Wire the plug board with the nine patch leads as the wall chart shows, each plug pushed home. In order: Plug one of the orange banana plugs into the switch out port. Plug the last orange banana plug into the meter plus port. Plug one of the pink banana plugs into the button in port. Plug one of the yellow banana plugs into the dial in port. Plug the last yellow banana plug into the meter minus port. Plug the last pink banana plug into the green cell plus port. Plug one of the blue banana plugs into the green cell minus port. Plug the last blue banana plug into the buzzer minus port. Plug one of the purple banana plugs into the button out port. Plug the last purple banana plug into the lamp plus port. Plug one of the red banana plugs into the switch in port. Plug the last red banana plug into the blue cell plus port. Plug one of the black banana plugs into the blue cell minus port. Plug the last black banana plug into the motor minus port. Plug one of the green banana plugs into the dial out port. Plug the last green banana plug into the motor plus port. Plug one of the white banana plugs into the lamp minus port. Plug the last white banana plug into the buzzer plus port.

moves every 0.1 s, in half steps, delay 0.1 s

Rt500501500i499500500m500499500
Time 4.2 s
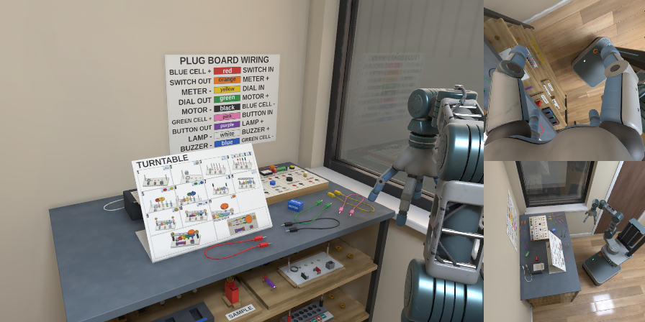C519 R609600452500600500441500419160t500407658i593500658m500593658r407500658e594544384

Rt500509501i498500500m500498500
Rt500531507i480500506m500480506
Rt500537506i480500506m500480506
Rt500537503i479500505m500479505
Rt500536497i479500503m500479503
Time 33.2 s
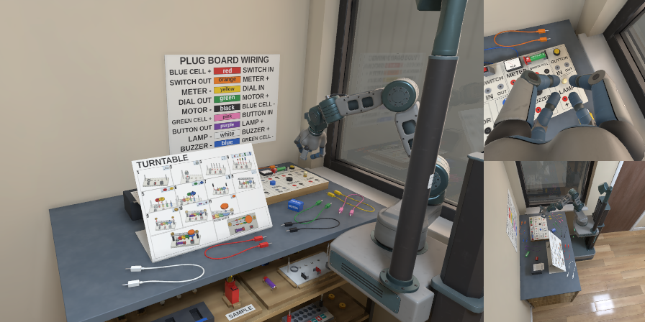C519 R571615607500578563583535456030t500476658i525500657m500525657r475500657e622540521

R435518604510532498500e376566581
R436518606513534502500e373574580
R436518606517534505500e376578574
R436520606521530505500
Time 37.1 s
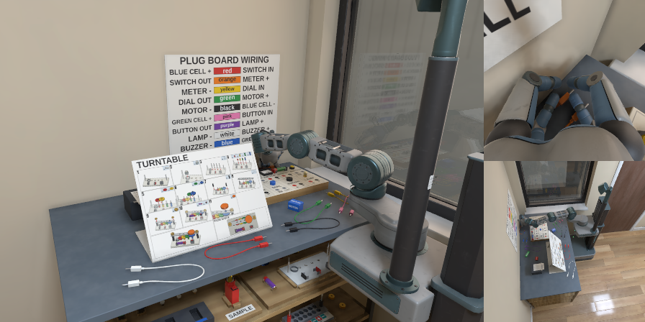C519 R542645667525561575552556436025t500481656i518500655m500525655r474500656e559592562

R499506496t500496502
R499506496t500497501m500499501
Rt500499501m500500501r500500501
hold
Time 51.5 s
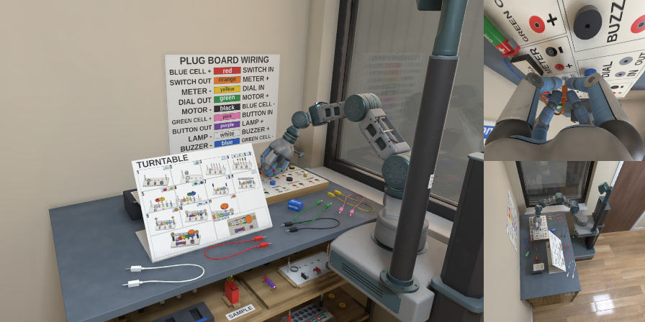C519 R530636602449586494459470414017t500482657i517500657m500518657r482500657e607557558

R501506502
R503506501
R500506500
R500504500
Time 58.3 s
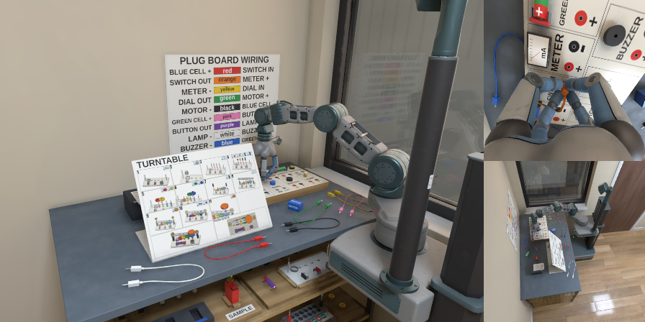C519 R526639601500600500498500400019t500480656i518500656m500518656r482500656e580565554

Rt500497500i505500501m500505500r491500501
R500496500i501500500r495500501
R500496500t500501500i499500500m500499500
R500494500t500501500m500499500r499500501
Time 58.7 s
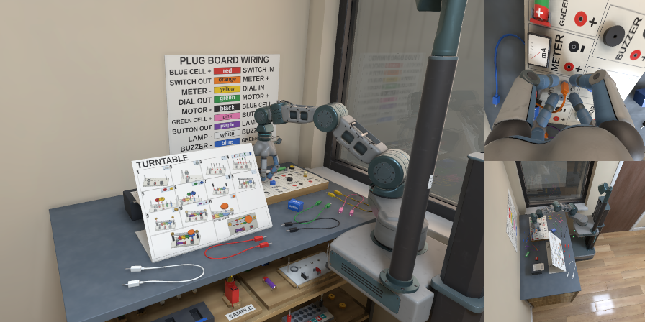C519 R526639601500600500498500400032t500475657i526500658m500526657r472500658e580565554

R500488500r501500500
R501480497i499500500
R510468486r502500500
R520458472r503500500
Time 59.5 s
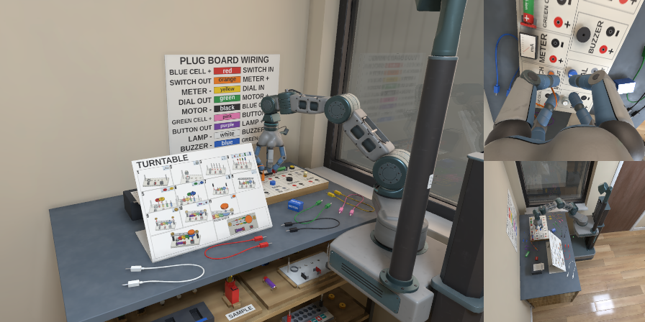C519 R532625593500600500497500400031t500475657i525500657m500525657r470500660e587556548

R520448461r510500496
R512458474r514500494
R508486493r505500498
Rr499500500
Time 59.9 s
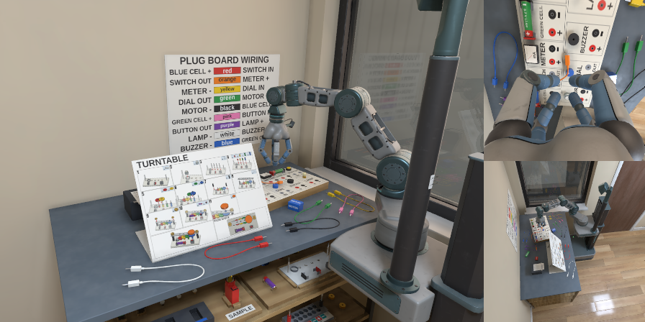C519 R536617587500600501498501400031t500475657i525500657m500525657r476500657e593550543

hold
R503500501
R499502503498504501500
R489502500497518503500
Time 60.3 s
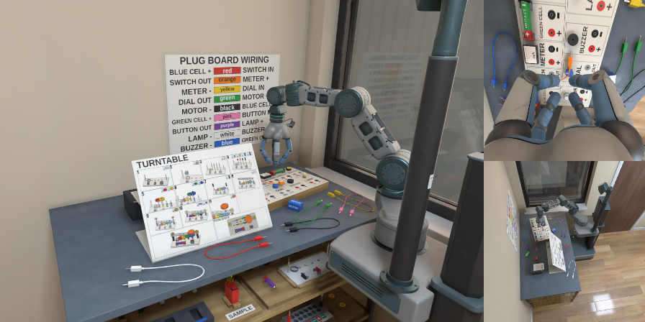C519 R536617587500600500497500400031t500475657i525500657m500525657r476500657e594549543

R473502495496534508500
R457504494493556511500
R446504492490574512500
R438504488484586514500
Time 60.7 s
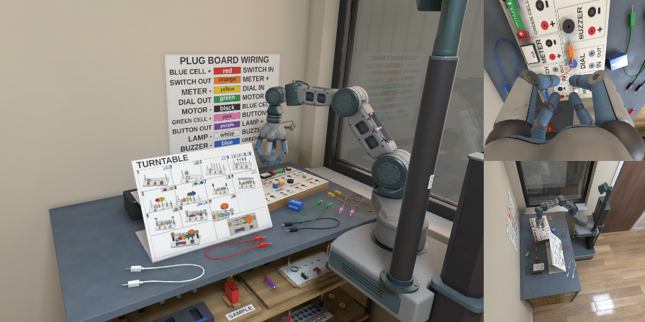C519 R530617586494600497467495406031t500475657i525500657m500525657r476500657e592549545

R434506488480590516500
R434504488478592514500
R435506490474592511500
R435506490472592510500
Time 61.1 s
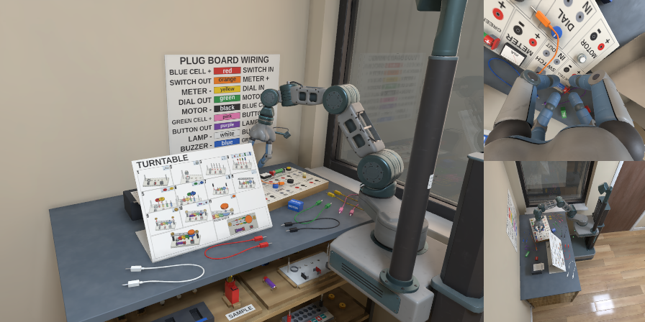C519 R515618583480598492418479446031t500475657i525500657m500525657r476500657e585548547

R435506490467590510500
R435504490465588508500
R435504490462588507500
R435506490460586506500
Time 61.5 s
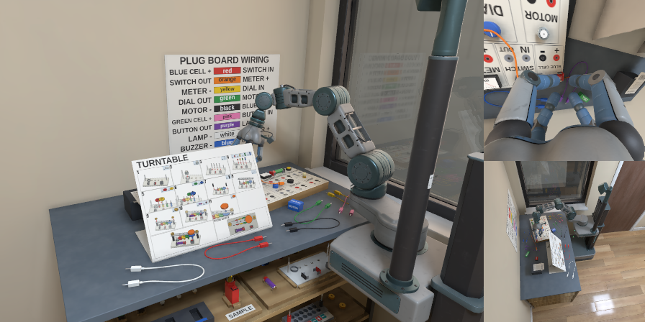C519 R501619581467593486406469513031t500475657i525500657m500525657r476500657e577549548

R436508489455584505500
R439514490453584504500
R442518491450582503500
R446522492448580502500
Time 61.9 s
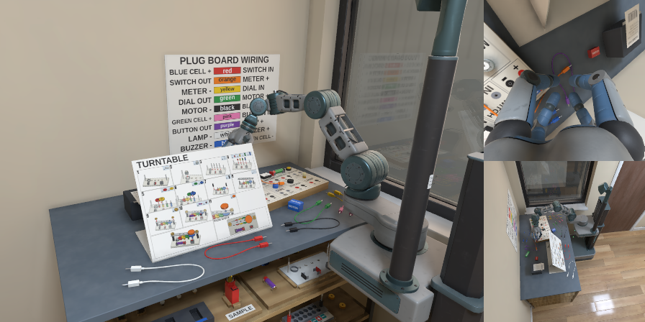C519 R487621578454587481434481573031t500475657i525500657m500525657r476500657e570553550

R449530493445578501500
R456542495442576499500
R462550495440572498500
R468554494442566498500
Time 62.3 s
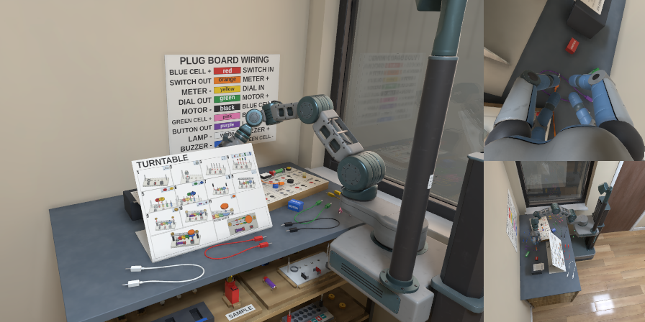C519 R476628576442578476484518597031t500475657i525500657m500525657r476500657e565557552

R473552497448556497500
R482546498463538498500
R491538499480522499500
R497522499491510499500
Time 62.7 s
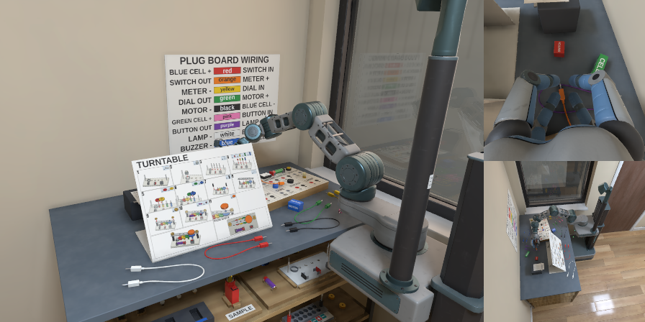C519 R471639576435571473518549586031t500475657i525500657m500525657r476500657e561564555

R499508498
hold
hold
R504516499503494501500
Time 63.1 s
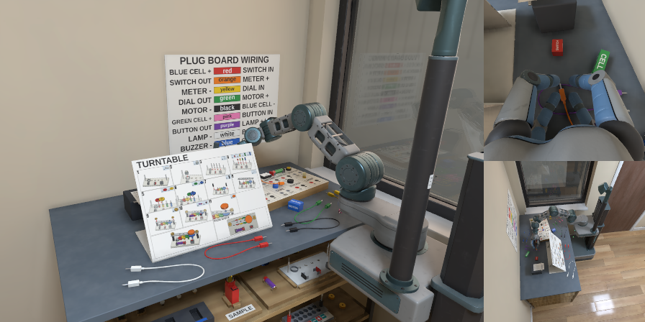C519 R471640575435571473520551584031t500475657i525500657m500525657r476500657e561565556

R507532495500490500500
R506538498500492500500
R504530499
R502516499
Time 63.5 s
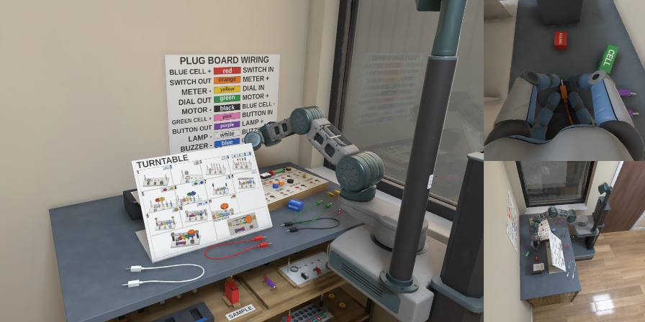C519 R472647575436571470516550585031t500475657i525500657m500525657r476500657e560569557

R500506500
hold
hold
Rt500507500i493500500m500490499r510500499
Rm500489498r511500498
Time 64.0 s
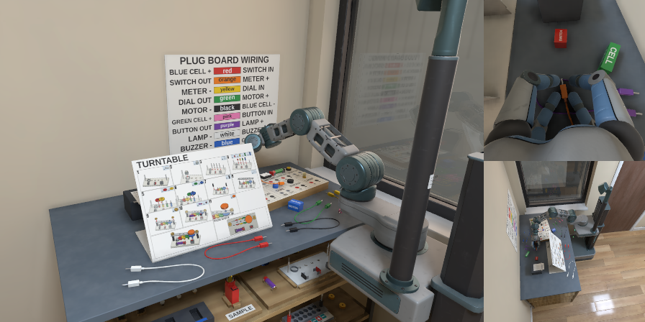C519 R472648575436571470516550585029t500476657i524500657m500524657r476500657e560570558

hold
hold
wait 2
Rm499494498
Rm499494498
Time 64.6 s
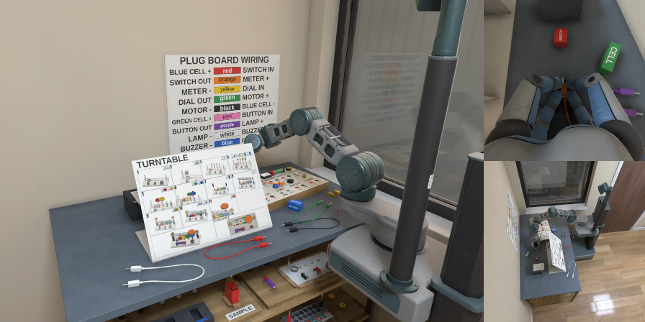C519 R472648575436571470516550585018t500482657i518500657m500519657r481500657e560570558

Rm499494498
hold
hold
Rm500484492r516500493
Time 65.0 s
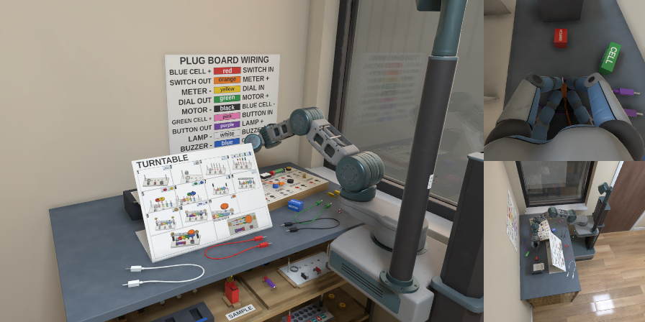C519 R472648575436571470516550585018t500482657i518500657m500519658r481500657e560570558

Rm500482491r517500492
Rm500483491
Rr515500492
hold
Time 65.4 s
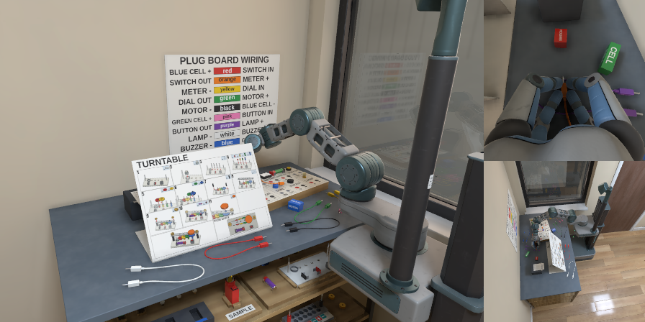C519 R472648575436571470516550585017t500482657i518500657m500518657r482500657e560570558

hold
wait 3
R502474499
R507448502503498501500
R530422502513488500500
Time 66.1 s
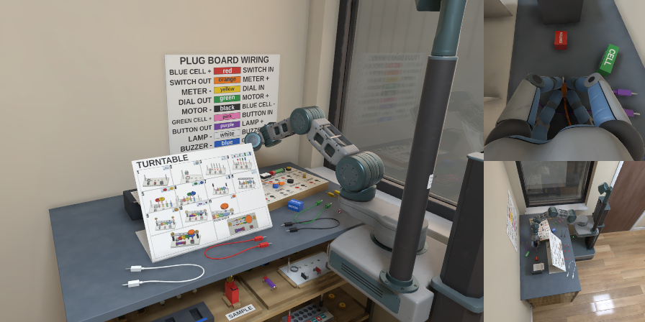C519 R472644575436571470515550585017t500482657i518500657m500518657r482500657e560569557

R554410504523478500500
R572400504532470501500e561428476
R580400503534468500500
R584400504536468500500
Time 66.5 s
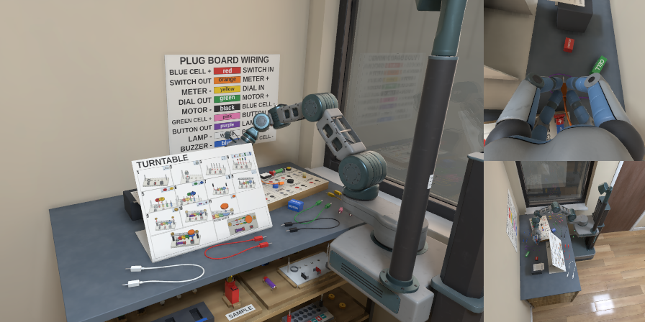C519 R484626576440575474500533594017t500482657i518500657m500518657r482500657e569556553

R582400502536468500500
R581400501539468501500
R582400502540470500500
R582398502542470500500
